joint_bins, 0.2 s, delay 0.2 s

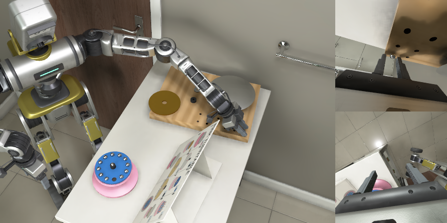R joints 127 43 -124 102 -65 79 117, 443 -210 173, 0 0 -100, -93 -36 0, 82. L joints 89 52 -112 47 74 -44 -128, 620 591 55, 48 43 -77, -67 75 0, 28. Torso joints 406. Base. Camera 1226 -179 1307, -53 34 -77, 55 84 -1

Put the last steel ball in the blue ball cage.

128 128 128 128 128 128 128 191 128 128 128 128 128 128 128 66 128 128 128 128
